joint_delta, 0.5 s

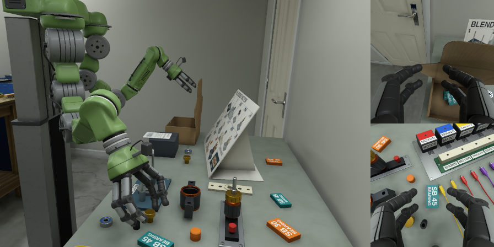R joints 59 -4 51 71 48 -106 100, 415 -639 87, 47 -31 -83, -54 -84 0, 59, tips 18 -37 147, 18 38 147, -18 38 147, -18 -39 147. L joints 13 -22 64 104 53 -119 122, 544 248 249, 77 -4 -64, -5 -100 0, 40, tips 18 28 146, 18 -28 146, -18 -28 147, -18 27 147. Torso joints 710. Base. Camera 474 -1178 432, 3 97 -26, 100 -2 3

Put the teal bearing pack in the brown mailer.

R491520436464447612443484t500506500i500492500m500492500r500508500 L500492513493498504497501t500499500i500500500m500500500r500501500 T498 B500500500
